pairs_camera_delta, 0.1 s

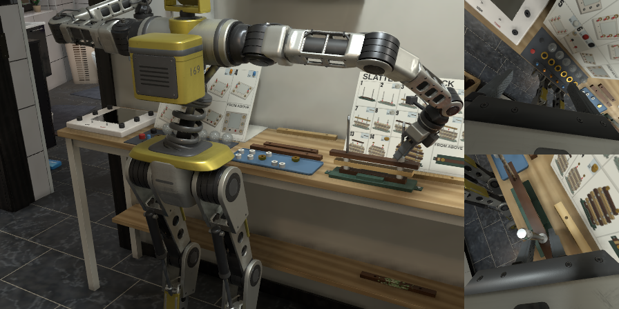R 486 -3 1534, -36 64 67, 71 -28 65, 28. L -305 -352 1924, 3 93 36, 100 -2 -3, 110. Base. Camera 670, -4 -93 -36

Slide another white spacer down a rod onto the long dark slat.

R: position x=+0 y=+0 z=+0 | base forward=+0 left=+0 turn_left=+0.0
